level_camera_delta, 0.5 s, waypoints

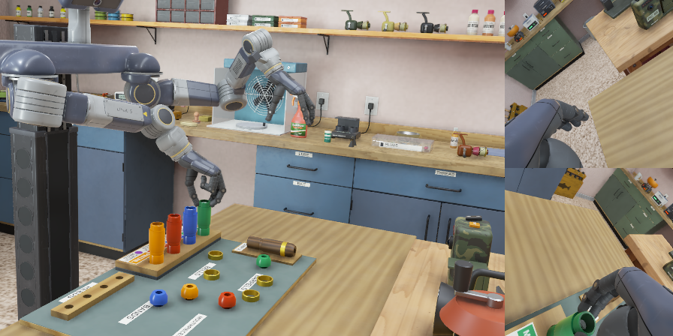R -98 389 1338, 6 100 -2, 98 -5 19, 21, tips 14 27 123, 24 61 124, 6 64 125, -10 43 56, -22 42 51. L 114 196 1552, 0 100 0, -95 0 32, 96, tips 15 12 123, 21 -106 124, 4 -106 125, -13 -107 122, -28 -104 102. Base. Camera 511, 1 22 98, 100 -6 0

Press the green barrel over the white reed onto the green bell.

R502502500501500501486t503527491i498488496m500486494r500500500l500500500 L502500500500500500500 B500500500
